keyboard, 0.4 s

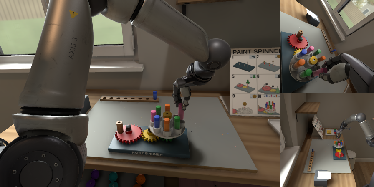R 115 269 469, 0 100 1, -35 0 94, 11, tips 12 26 105, 20 50 106, 5 51 105, -8 35 50. Base. Camera 435, -3 43 90, 100 6 0

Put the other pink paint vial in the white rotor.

> f2 w1 x11
